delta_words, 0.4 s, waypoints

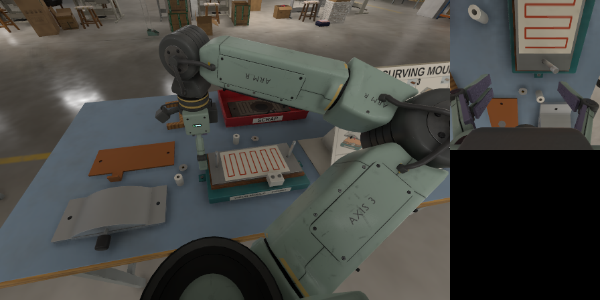R -65 351 319, 0 100 0, 17 0 -99, 116. Base. Head -10 48. Camera 1285, 0 74 67, 100 0 0

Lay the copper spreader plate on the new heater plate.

R left 151 away 15 tipleft 1 B500500500
